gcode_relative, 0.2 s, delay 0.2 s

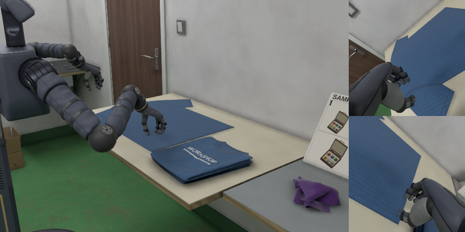R 500 -269 879, 0 0 -100, 100 0 0, 30, tips 15 27 123, 21 70 124, 4 73 125, -12 74 122, -27 76 110. L 442 184 996, 0 0 -100, -100 0 0, 35, tips 15 -23 124, 21 -72 125, 4 -74 125, -12 -74 122, -27 -76 109. Base. Camera -330 -1620 1489, 54 77 -32, 81 -58 -2

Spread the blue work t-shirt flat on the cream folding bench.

T1 G91 G1 X0.2 Y-0.1 Z-7.2 A0.0 B0.0 C0.0 S38.2
T1 M100 (thumb) -0.2 -5.5 1.1
T1 M100 (index) 0.0 3.0 0.2
T1 M100 (middle) 0.0 1.7 0.9
T2 G91 G1 X-12.3 Y5.5 Z-31.3 A0.0 B0.0 C0.0 S37.8
T2 M100 (thumb) 0.0 3.1 0.2
T2 M100 (index) 0.0 -1.6 0.2
T2 M100 (middle) 0.0 -1.1 0.9
